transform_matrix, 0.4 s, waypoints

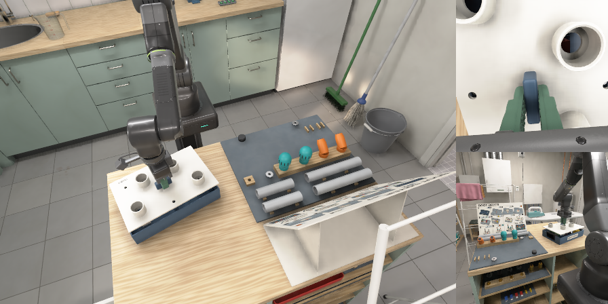R 530 -165 104, 0 0 -100, -98 -22 0, 14. Base. Camera 1084 -108 800, -64 19 -74, 33 94 -5
matrix: 0.222 -0.975 0.001 0.530 -0.975 -0.222 -0.001 -0.165 0.001 -0.001 -1.000 0.104; gripper: 0.014
base: 0.000 0.000 0.000

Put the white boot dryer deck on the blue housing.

matrix: 0.222 -0.975 0.001 0.530 -0.975 -0.222 -0.001 -0.165 0.001 0.000 -1.000 0.098; gripper: 0.000
